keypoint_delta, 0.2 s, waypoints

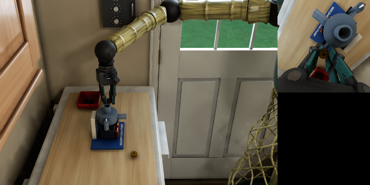R -134 725 1165, 0 100 0, -93 0 -36, 23. Base. Camera 1738, 0 51 86, 100 0 0

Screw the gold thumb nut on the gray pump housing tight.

R500500500494500500504500501 B500500500
